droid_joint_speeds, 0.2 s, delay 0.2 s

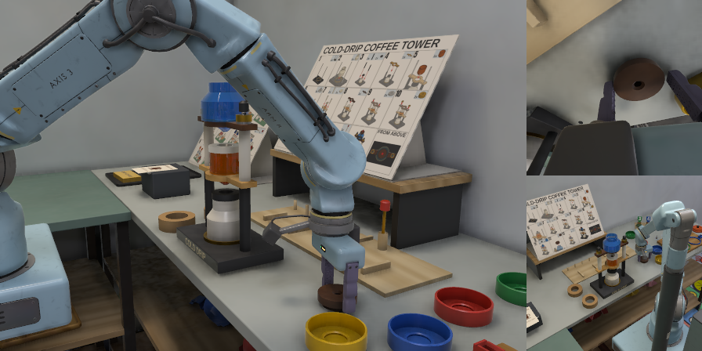R joints 48 53 27 93 -46 49 -5, 544 -287 821, 1 0 -100, -24 -97 0, 66. Torso joints 501. Camera 115 -840 1146, 48 85 -21, 87 -49 0

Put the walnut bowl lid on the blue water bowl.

[0.02, 0.00, 0.01, 0.02, 0.01, -0.05, 0.02, 0.26, 0.000]
